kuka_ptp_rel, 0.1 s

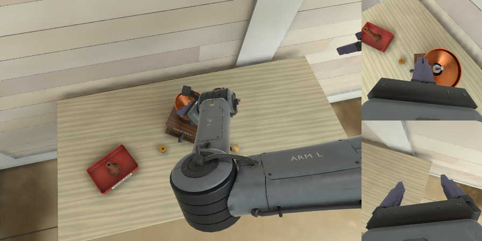R joints -33 -1 -1 138 10 -76 165, 338 -255 265, 49 -2 -87, 8 -100 6, 94. L joints 57 64 -101 106 -28 -57 -50, 472 393 192, 53 32 -78, 40 -91 -10, 2. Torso joints 642. Base. Camera 165 598 955, 34 -22 -92, -55 -84 0

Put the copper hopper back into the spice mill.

L: PTP_REL {A1 -0.04, A2 0.10, A3 -0.22, A4 -0.06, A5 0.49, A6 0.09, A7 -0.30}
L: GRIP(0.4)
